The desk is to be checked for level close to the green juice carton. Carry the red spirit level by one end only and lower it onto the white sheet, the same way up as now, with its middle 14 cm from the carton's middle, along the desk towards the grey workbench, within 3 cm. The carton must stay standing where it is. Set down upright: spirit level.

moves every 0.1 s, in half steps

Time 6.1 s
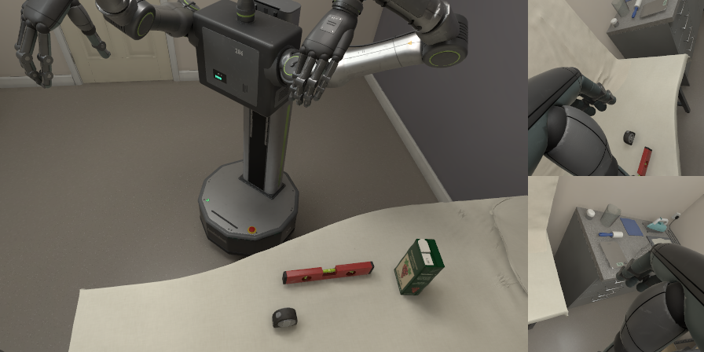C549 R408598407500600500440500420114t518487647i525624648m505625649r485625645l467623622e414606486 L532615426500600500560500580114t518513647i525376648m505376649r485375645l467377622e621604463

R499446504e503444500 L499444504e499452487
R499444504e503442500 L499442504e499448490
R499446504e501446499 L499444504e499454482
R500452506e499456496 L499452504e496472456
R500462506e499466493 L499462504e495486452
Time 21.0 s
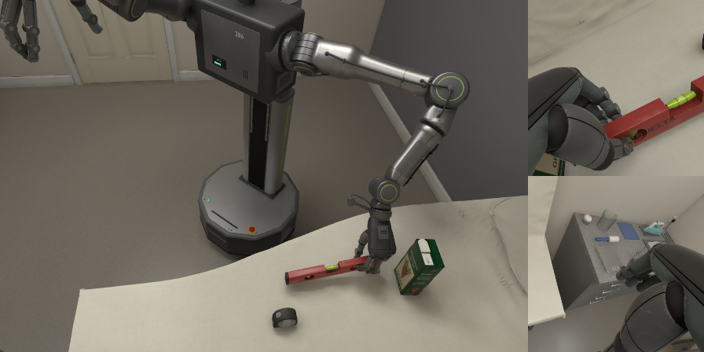C549 R408585407500600500440500420114t518487647i525624648m505625649r485625645l467623622e413593485 L588749381482598497486500599016t523455648i526421649m504422647r490464592l477457607e637641460

L500492503499500504500l501498502
L500492503
hold
Ll501500499
hold
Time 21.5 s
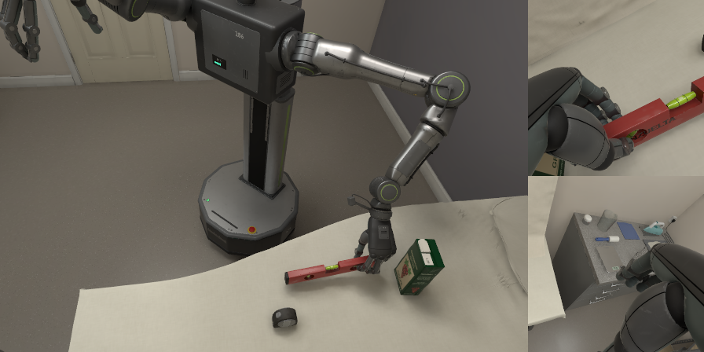C549 R408585407500600500440500420114t518487647i525624648m505625649r485625645l467623622e413593485 L588749381481598497486500599016t524455648i526421649m504422647r490464592l476458606e637641460

L501494507500498503500
L501492510500494503500
L503488517501486501500l502498502
L505484526503474500500l502497503
L508482534506466500500
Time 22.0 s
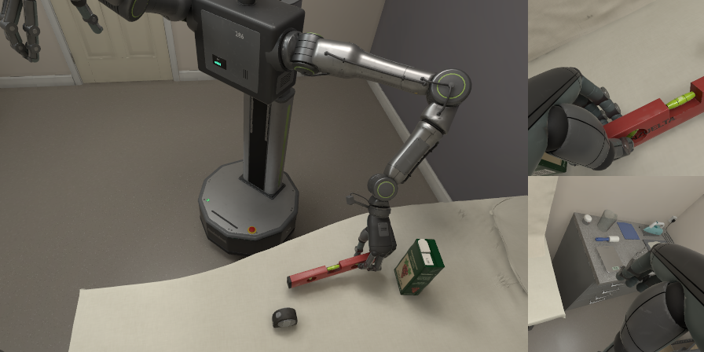C549 R408585407500600500440500420114t518487647i525624648m505625649r485625645l467623622e413593485 L588748384482598497477499597016t524455648i526420649m504422647r490464592l476458606e636638459

L511480540506458500500
L515482541504454501500
L515484538500452503500
L517488534496450501500
L517492528491452503500
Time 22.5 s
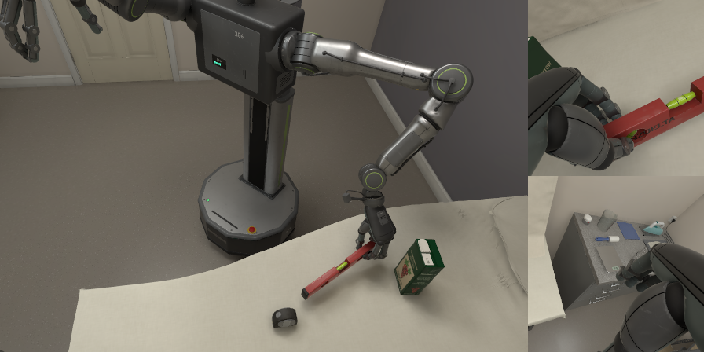C549 R408585407500600500440500420114t518487647i525624648m505625649r485625645l467623622e413593485 L592746391484598492446498584016t524455648i526420649m504422647r490464592l476457606e634632456

L515496521491452503500
L514500517490452504500
L510502510493452504500
L507506507493450504500
L504510504494450503500
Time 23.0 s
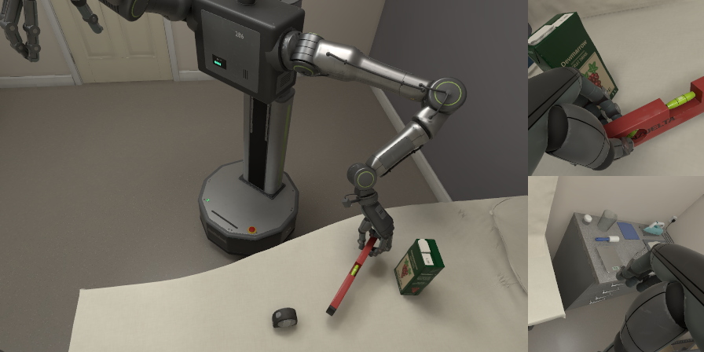C549 R408585407500600500440500420114t518487647i525624648m505625649r485625645l467623622e413593485 L594747392487598483421500561016t524455648i526420649m504422647r490464592l476457606e638647462

L503516503494450503500
L503522500494452503500
L503530500496452501500
L503538500496454501500
L500544500497456500500
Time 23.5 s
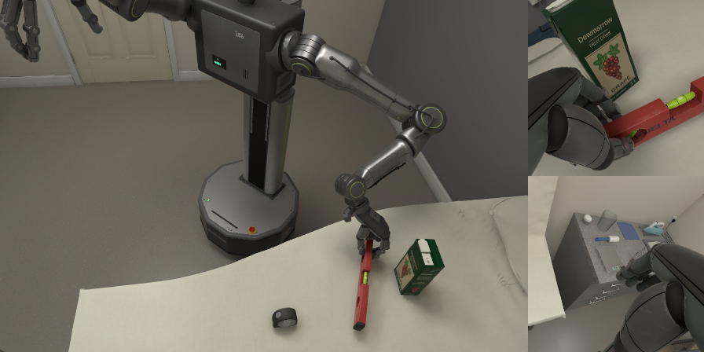C549 R408585407500600500440500420114t518487647i525624648m505625649r485625645l467623622e413593485 L596753392493597478405500531016t524455648i526420649m504422647r490464592l476457606e635673466

L500542500497462500500
L499534501497470500500
L499522504497480500500
L499512504497486500500l502500499
Ll502501498
